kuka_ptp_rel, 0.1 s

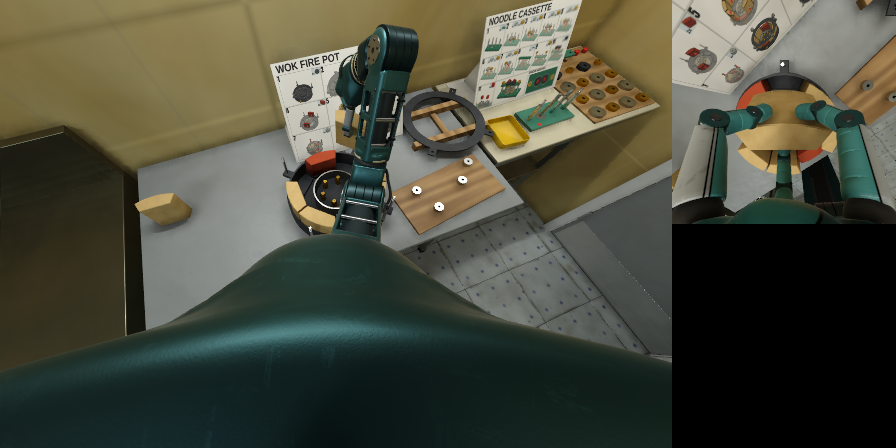R joints 13 46 105 32 -109 151, 592 -60 247, 17 -2 -99, -80 -59 -13, 41, tips 0 -25 150, 21 12 150, -32 19 152. Torso joints 629. Base. Camera 91 -1 701, 41 -1 -91, -2 -100 0

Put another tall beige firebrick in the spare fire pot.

PTP_REL {A1 -0.20, A2 0.50, A3 -1.59, A4 -0.38, A5 0.01, A6 -0.19}
GRIP(25.6)
